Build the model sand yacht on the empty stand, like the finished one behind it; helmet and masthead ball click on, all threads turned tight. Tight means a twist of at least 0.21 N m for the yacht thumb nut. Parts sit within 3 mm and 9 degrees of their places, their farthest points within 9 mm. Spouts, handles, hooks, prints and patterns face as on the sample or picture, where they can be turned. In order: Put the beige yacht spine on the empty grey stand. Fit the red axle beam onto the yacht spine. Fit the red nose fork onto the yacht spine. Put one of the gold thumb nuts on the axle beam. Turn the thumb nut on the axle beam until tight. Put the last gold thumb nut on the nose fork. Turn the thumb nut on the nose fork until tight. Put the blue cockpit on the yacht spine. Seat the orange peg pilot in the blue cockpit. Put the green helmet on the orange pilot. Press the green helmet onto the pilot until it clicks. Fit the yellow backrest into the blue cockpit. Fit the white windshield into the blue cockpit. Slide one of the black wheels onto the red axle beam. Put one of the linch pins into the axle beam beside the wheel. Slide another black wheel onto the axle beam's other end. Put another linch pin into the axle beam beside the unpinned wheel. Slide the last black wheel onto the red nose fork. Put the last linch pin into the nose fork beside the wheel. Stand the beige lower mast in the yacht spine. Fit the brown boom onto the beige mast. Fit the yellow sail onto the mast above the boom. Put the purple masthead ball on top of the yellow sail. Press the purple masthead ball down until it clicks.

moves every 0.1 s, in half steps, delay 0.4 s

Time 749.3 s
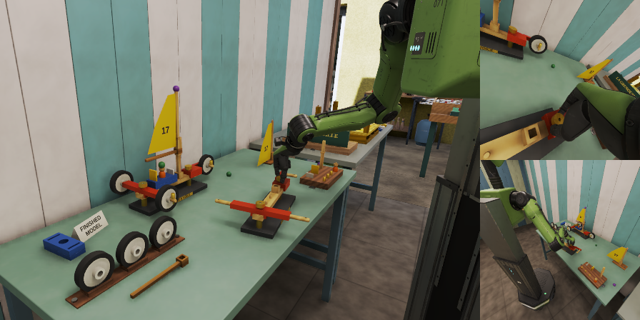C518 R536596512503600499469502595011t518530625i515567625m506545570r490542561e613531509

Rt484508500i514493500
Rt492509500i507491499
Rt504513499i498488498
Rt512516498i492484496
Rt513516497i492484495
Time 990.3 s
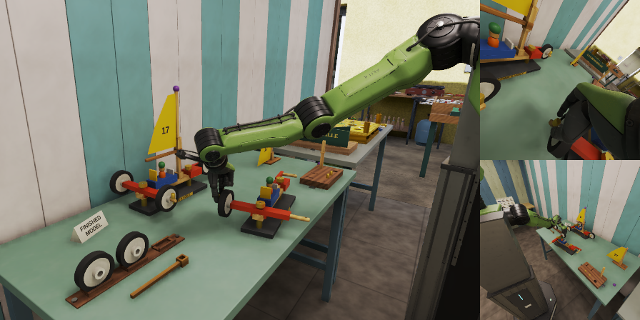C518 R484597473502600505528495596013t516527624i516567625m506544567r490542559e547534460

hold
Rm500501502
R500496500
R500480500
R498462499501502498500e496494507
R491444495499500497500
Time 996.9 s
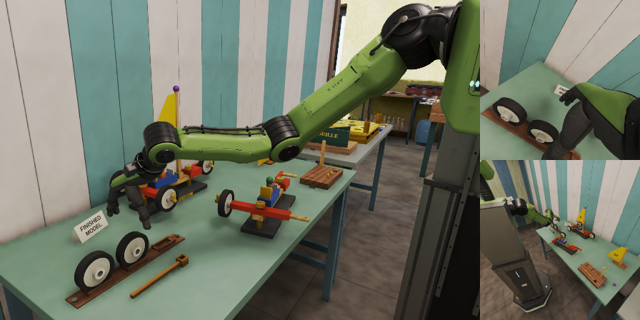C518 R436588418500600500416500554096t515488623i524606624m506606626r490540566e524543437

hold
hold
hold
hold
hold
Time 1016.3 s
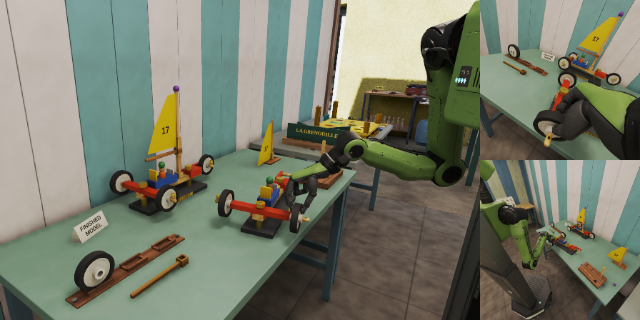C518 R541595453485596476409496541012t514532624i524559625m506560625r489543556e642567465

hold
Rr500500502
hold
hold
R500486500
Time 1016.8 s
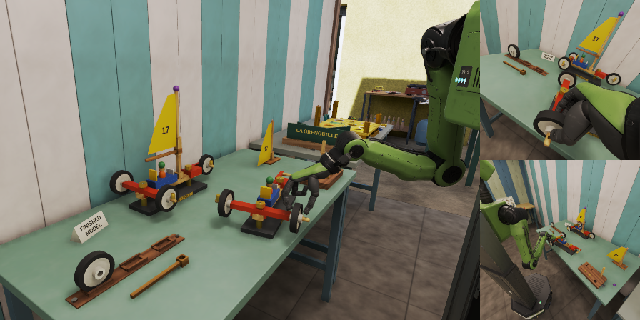C518 R541595453485596476409496541032t515523624i524570625m506570625r490540564e642567465

R500470500500502500500
R502456499
R502448499
R499446498500502500500
R497450499
R500460500
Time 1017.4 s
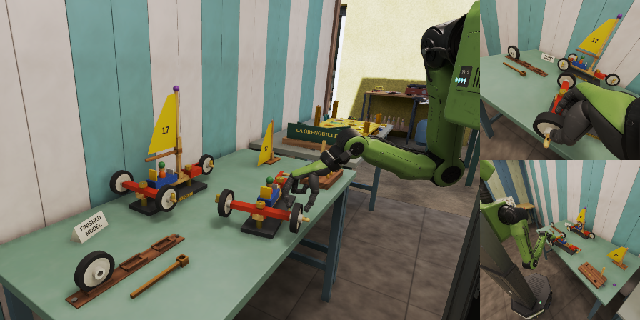C518 R541593453485596476409496541033t515523624i524570625m506570625r490540566e642567466

R500472500502500499500
R500486500
R500494500500500500500
R500500500
hold
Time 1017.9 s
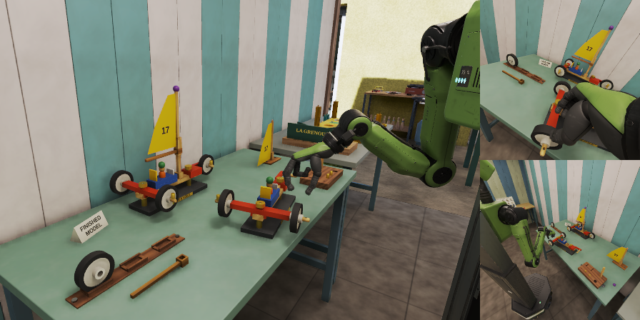C518 R541580453484596477410495543033t515523624i524570625m506570625r490540566e636568466

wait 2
Ri500502500
Rt499492501i498511502m499492496
Rt499480502i496523502m499481479
Rt500471500i496529499m499474460
Rt500474497i494523496m500483459
Rt501484497i498513497
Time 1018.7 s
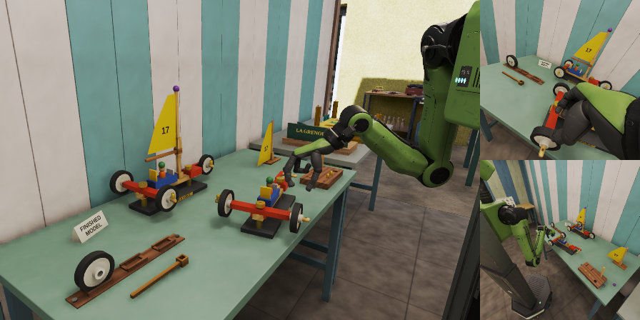C518 R541578453484596477410495543033t515523624i524571625m506570625r490540566e635568467

Ri496505498m501500488
hold
hold
hold
hold
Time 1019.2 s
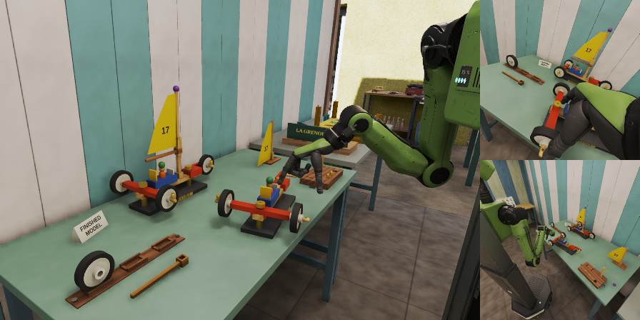C518 R541578453484596477410495543069t515490624i518604624m506543579r490540566e635568467

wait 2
B500500499
B501500493
B503500483
B505500470
B506500459
R501500502 B508500449
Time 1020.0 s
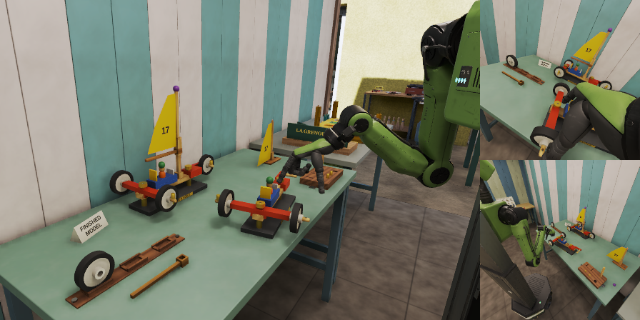C518 R541578453484596477410495543072t515488623i515606624m506544575r490540566e635568467

B509499440
B510499432
B511499427
B512499423
B512499421
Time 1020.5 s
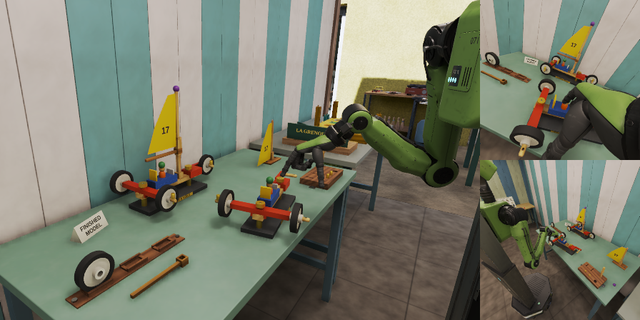C518 R545578467481596480417495555072t515488623i515606624m506544575r490540566e639568467

B513499419
B513499420
B512499423
B511499429
B510499435
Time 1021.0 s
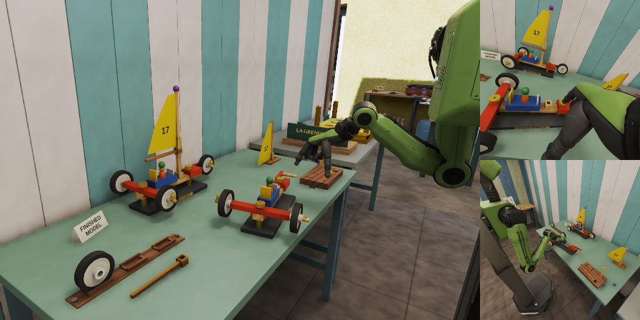C518 R558578492476596486435495576072t515488623i515606624m506544575r490540566e649568466

B509499442
B507499451
B506500461
B504500472
B502500484
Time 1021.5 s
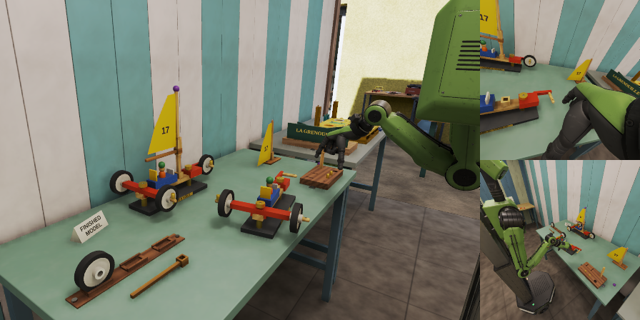C518 R577578511473596492457495590072t515488623i515606624m506544575r490540566e657568462

R498500499
hold
hold
hold
hold
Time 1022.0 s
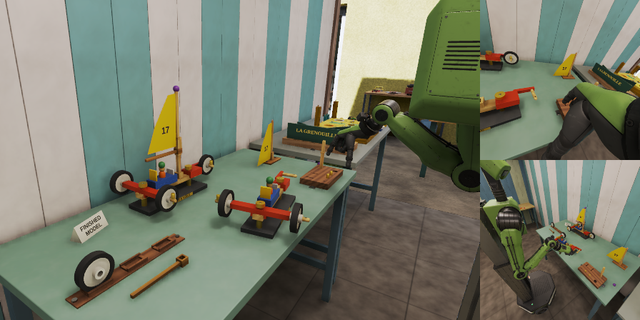C518 R586578518472596495467495594072t515488623i515606624m506544575r490540566e661568459

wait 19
R498508513499500497500t500509502i500490502
R497516530501502494500t500517502i500482502
R497524547501502489500t500515501i500484501
R498528564502504487500t500510500i500489500
R500532578503506486500t500509499i500489500
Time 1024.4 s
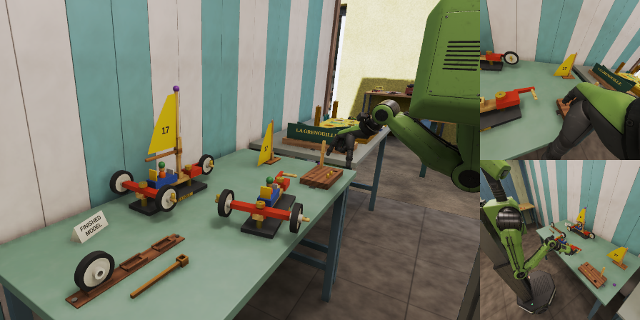C518 R585578518472596495467495594072t515488623i515606624m506544575r490540566e661568459

R504532587503508484500t500511500i500488500
R511532592503508484500t500511500i500488500
R514528594503510484500t500511500i500490500
R518526591503510486500t500509500i500495500
R519526587503510486500t500498500
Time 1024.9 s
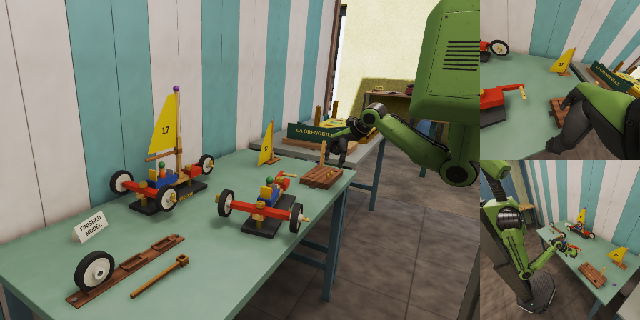C518 R585585531482598497470497595043t515506625i515584626m506544575r490540566e658568471

R521528575502508487500t500504499i500492498m500500498
R521528562502506492500t500503500i500498500m500500499
R516528539502504496500t500505499i500496499
R510524520501502498500t500512498i501490498m500500498r500501498
R507514508t500502500i500499500m500500501r500500501
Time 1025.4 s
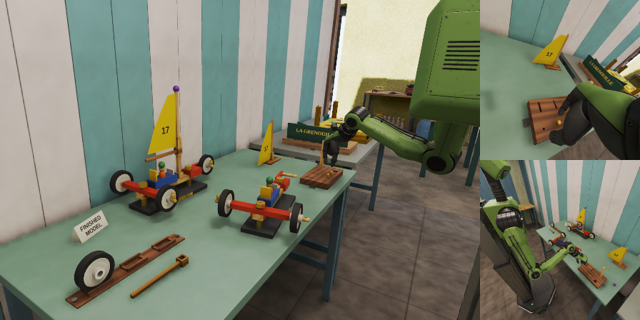C518 R589593555496600499478500597022t515520625i515571626m506544575r490540566e654564488

R504504502t500507499i500495499m500500499r500500499
Rt500496501i499507501m500500502r500500501
Ri499506501
R500502500
R500512500500498500500r500500501
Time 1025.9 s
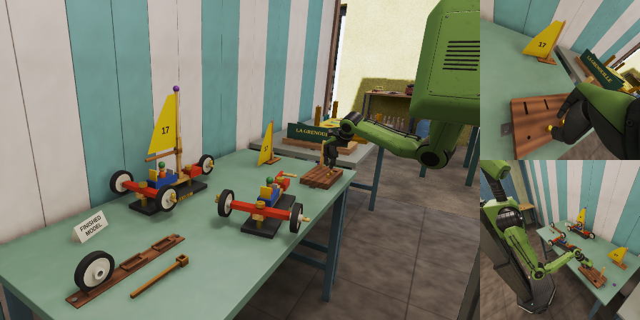C518 R592599564500600500481500598009t515529623i516562624m506544572r490540565e653563492

R500526500500496500500
R500536500500496500500
R500540500500494500500
R500538500500494500500
R500530500
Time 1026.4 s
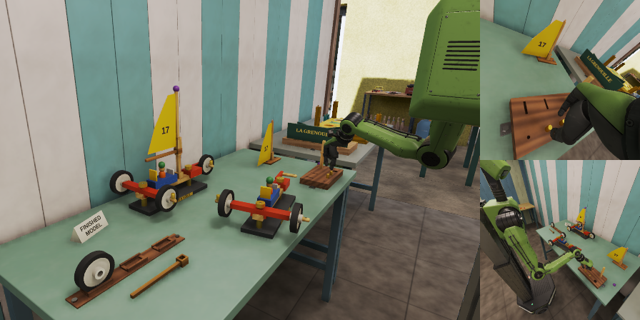C518 R593600564500600500480500598016t515525624i515569625m506544574r490540566e653563492

R500514500
hold
hold
Rt500505500i500495500
R500500500
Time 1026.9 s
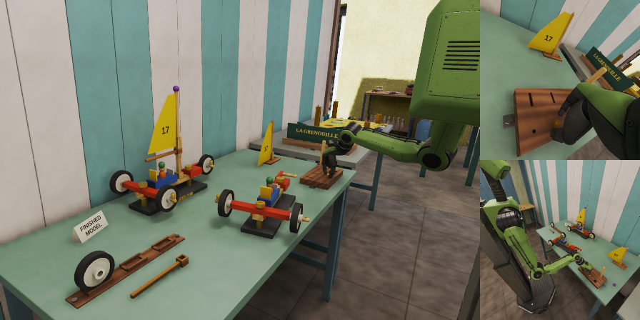C518 R593610564500600500476500597016t515525624i515569625m506544574r490540566e653564490

Ri500495500
hold
Rt500505499i501494499m500500498r500500498
Rt499500500i500498500m500500499r499500500
Rt500504499i501495499m500500499r500500499
Rt500499500i499500500m500500501r500500501
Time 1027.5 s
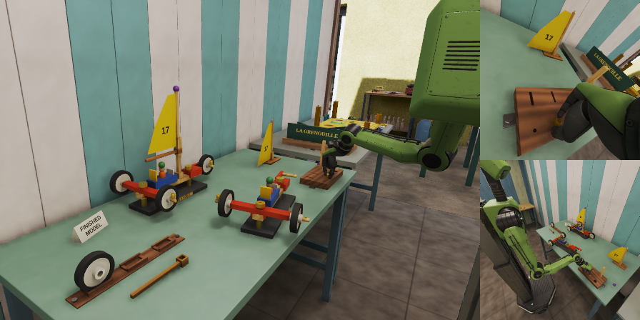C518 R593610564500600500476500597009t515530624i515564625m506544574r490540566e653564490

Rt500504499i500496499m500500499r500500499
Rt500502501i500498501m500500501r500500501
hold
Rt501500500i500499500
Rt501505498i501495497m500500498r500500498
Rt500508497i501492496m500500497r500500497
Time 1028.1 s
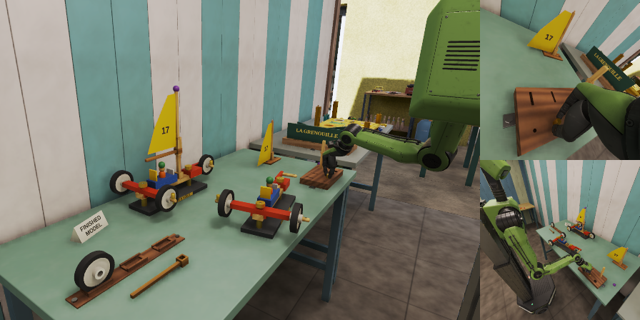C518 R593610565500600500476500597004t515533624i516559625m506544573r490540566e653564490

Ri501494497m500500497r500500497
Rt500509498i501492498m500500497r500500497
Rm500500497r500500497
Rt501508498m500500497r500500497
Rm500500497r500500497
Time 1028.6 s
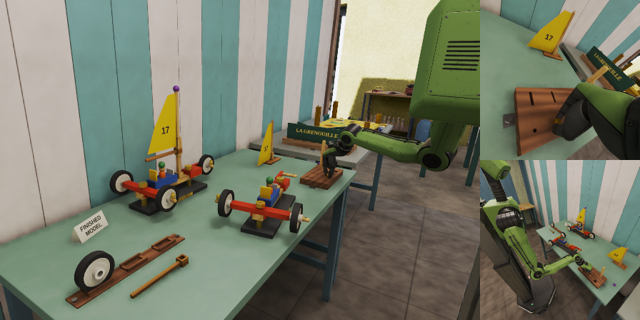C518 R593610565500600500476500597002t516534624i516558624m506544572r490540564e653564490

R500494500
R499484502500502500500m500500497r500501497
R501476503500504500500
R500472500500504500500m500500497
R500472500500504500500r500501499
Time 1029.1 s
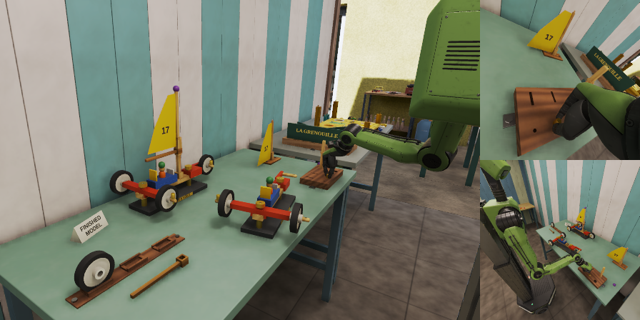C518 R593610565500600500476500597001t515535624i516558625m506544568r490540560e653564490

R499470502500504500500
R505470507498510499500m500501499r500501499
R514470516496516498500
R525474526495524497500
R535480533495530497500
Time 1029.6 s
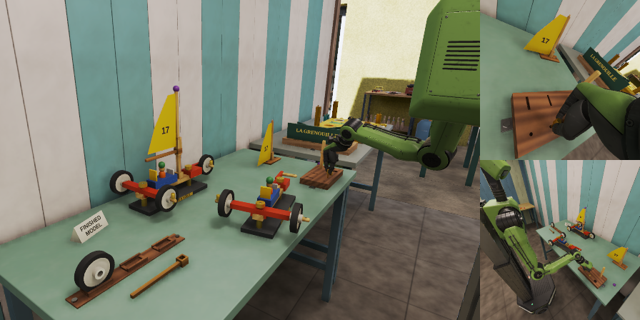C518 R593605565500600500479500598001t515535624i516558625m507544564r490542557e653563491

R541482535495534497500
R545484535495536497500
R545484535496536498500
R546484534496536498500
R546482534499536497500
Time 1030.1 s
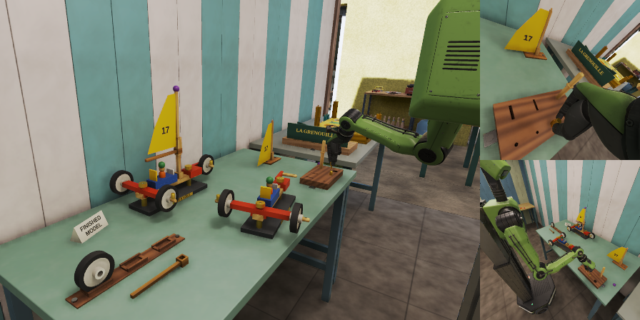C518 R597598569501600497493503600002t515535624i516558625m507545563r490543556e653560497

R547482532499536497500
R549482531499538497500
R549482528499538497500
R549480528501536498500
R548478526504536497500
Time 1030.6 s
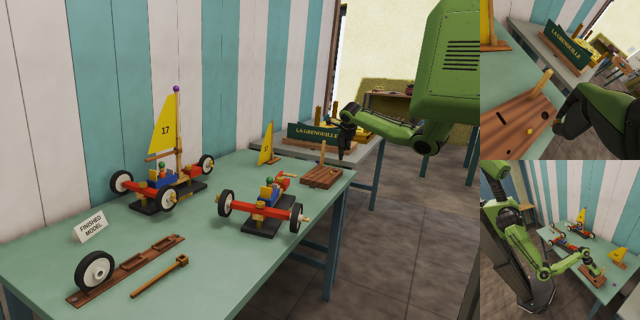C518 R609594578501600493529507595002t515535624i516558625m507545563r490543556e654555506

R550478525504536497500
R549478522504536497500
R550476520504536497500
R549476517504538497500t502508497r500501500
R549476517504538497500
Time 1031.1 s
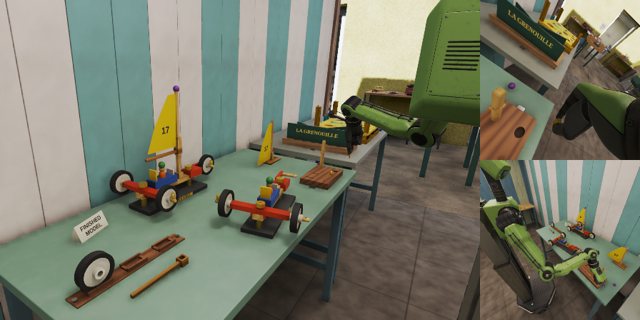C518 R620589586500600493557506582002t515535624i516558625m507545563r490543556e655550513

R550476516504536495500
R551474514506536496500
R548474510506536496500
R547474509506534496500
R540478509506530496500
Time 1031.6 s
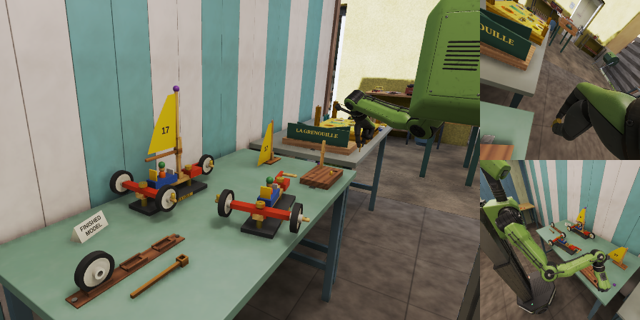C518 R634583592500600496583502556002t516535624i516558625m507545563r490543556e656544519

R533482505504524497500
R523486502504516497500
R515492501502510496500
R507496499501504498500
hold
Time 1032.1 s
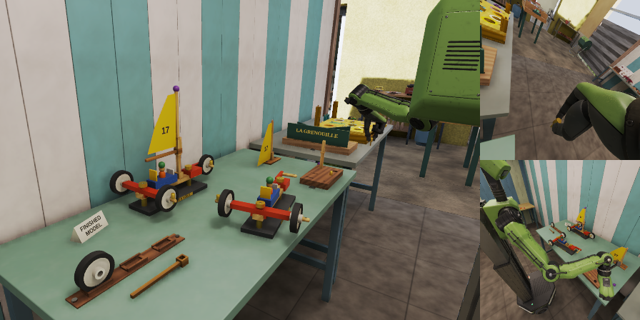C518 R647577595502600501596498527002t516535623i516558625m507545563r490544556e658538523

hold
hold
B495500502
B486500505
B475500509
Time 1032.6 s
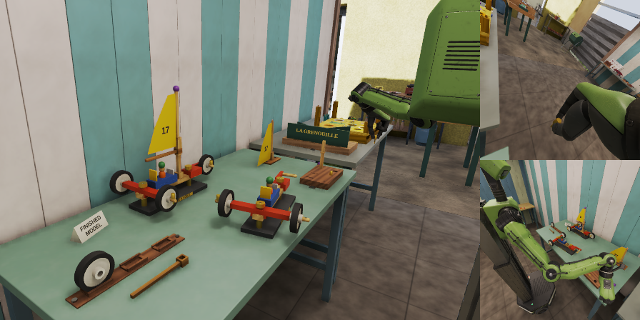C518 R650575596503600503598496519002t516535623i516558625m507545563r490544556e658537524

B465500512
B455499515
B447499519
B441499520
B437499521
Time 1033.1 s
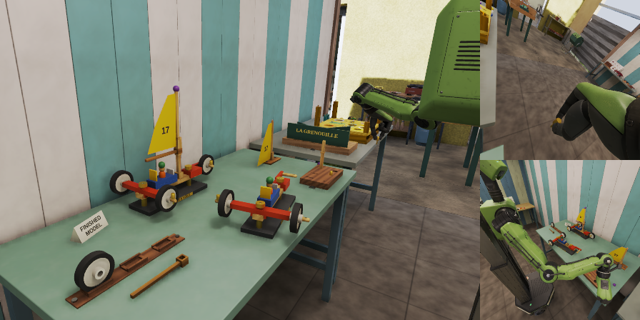C518 R652575592504600503598496520002t516535623i516558625m507545563r490544556e661537521

B433499523
B431498524
R498500499 B430498524
B431498523
B434499521
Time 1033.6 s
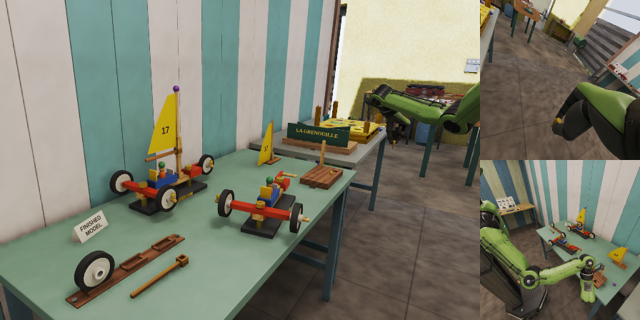C518 R662575573503600503596496527002t516535623i516558625m507545563r490544556e675537504

B439499520
B445499519
R499500502 B452499517
B461499513
B471499509
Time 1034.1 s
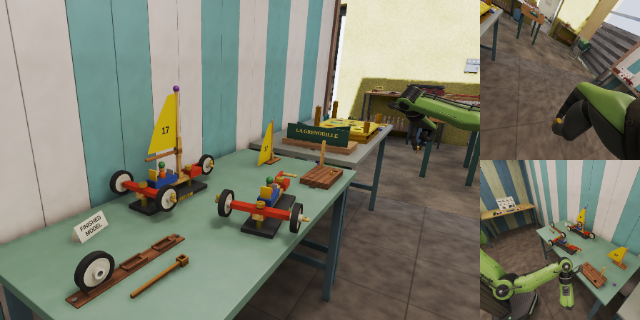C518 R676575551503600503593496535002t516535623i516558625m507545563r490544556e694537484

B481500506
B491500502
B498500505
B501500512
B500500523
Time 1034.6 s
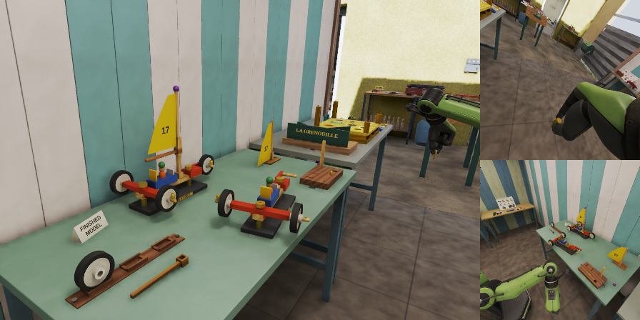C518 R685574539503600504591496540002t516535623i516558625m507545563r490544556e707537472

R498500499 B500500533
R498498499 B500500542
B500500551
R496500499500500500500 B500500559
Rt500508498 B500500565
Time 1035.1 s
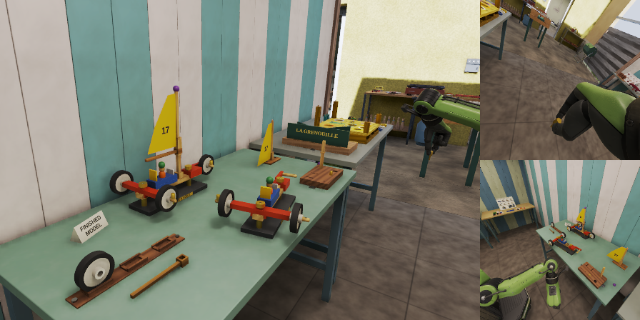C518 R679575539503600503590496543002t516535623i516558625m507545563r490544556e705537471

B500500570
B500500575
B500500580
B500500583
B500500583
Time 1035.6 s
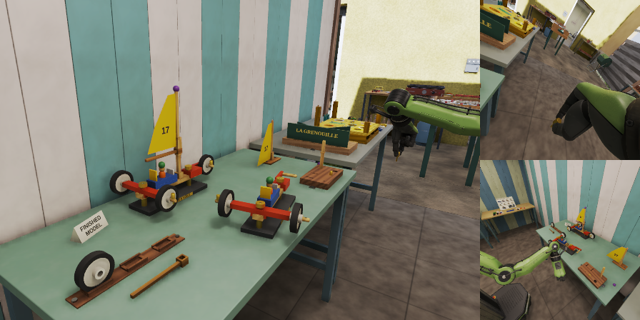C518 R644575531502600504580496560002t516535623i516558625m507545563r490544556e683537470

R499498498 B500500583
B500500581
B500500579
B500500575
B500500570
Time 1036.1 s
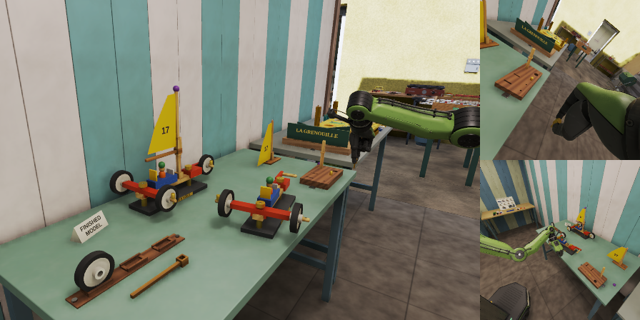C518 R593575504500600504557496582002t515535624i516558625m507545563r490544556e652537460

B500500563
R500500500 B500500556
B500500548
R500500502 B500500539
B500500530
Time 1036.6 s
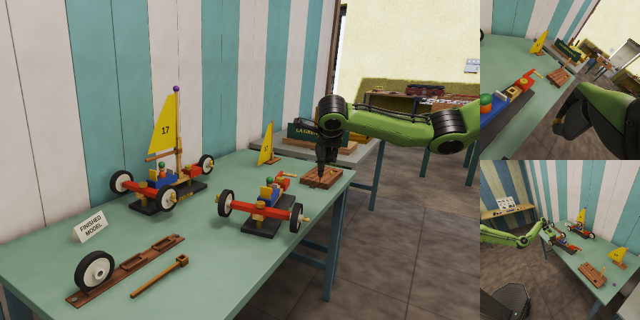C518 R557575469499600504532496595002t515535624i516558625m507545563r490544556e625537443

B500500520
B500500510
R502500502
hold
hold
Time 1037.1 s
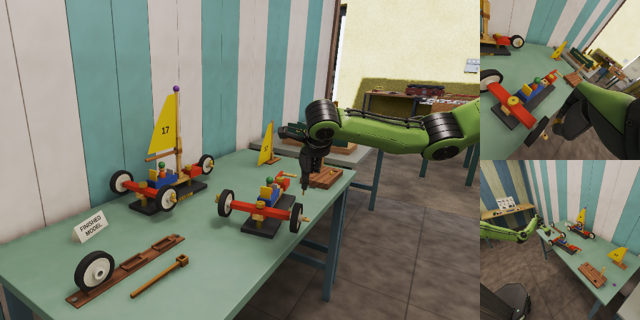C518 R542575446499600504517496598002t515535624i516558625m507545563r490544556e612537429

hold
hold
R504508504500504500500
R509518509500510498500
R513530511500516498500
R511538509498520498500
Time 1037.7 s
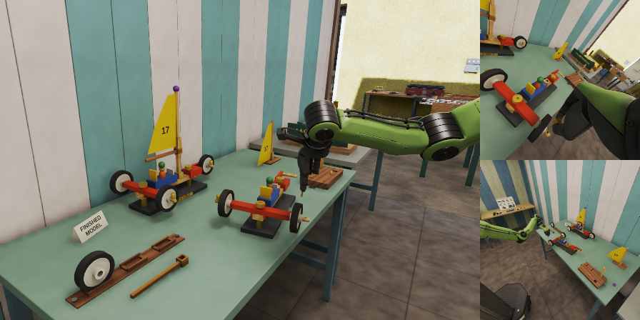C518 R541575445499600504517496599002t515535624i516558625m507545563r490544556e611537428

R513544507498520498500
R513546507498516498500
R513538507500512498500
R509528507
R506514505
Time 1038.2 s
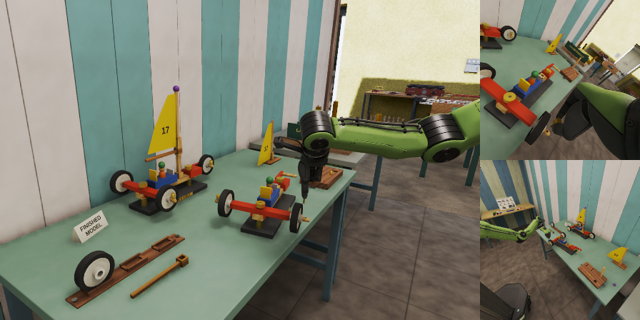C518 R544582447501600503529496596002t515535624i516558625m507545563r490544556e611537426

hold
hold
hold
R500500500
R500502498
